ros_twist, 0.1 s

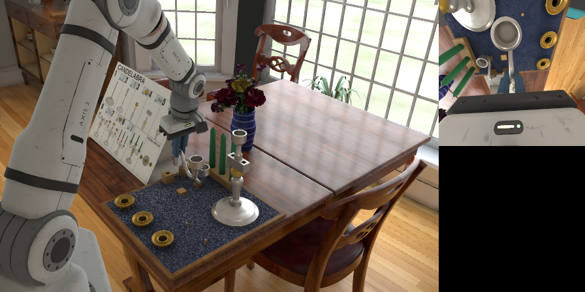R 435 392 192, -5 20 -98, -97 -26 -1, 10. Base. Camera 109 -573 787, 37 79 -49, 91 -41 3

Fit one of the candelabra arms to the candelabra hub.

twist: {linear: {x: 0.093, y: -0.231, z: 0.125}, angular: {x: 0.00, y: 0.00, z: 0.00}}
gripper: {position: 0.000}
cmd_vel: {linear: {x: 0.000, y: 0.000}, angular: {z: 0.00}}
